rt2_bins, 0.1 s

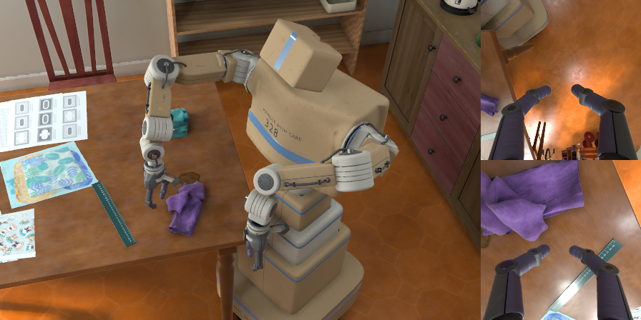R 473 -211 849, 4 2 -100, 94 32 5, 28, tips 0 -25 145, 0 20 146. L 449 206 936, 7 -3 -100, 49 87 1, 30, tips 0 24 146, 0 -23 147. Base. Camera 1100 829 2265, -48 -50 -72, -73 69 1

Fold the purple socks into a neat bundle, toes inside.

0 115 122 135 126 131 144 164 128 128 128 128 128 128 128 128 128 128 128 128 193 128 128 128 128 128 128 128 128 128
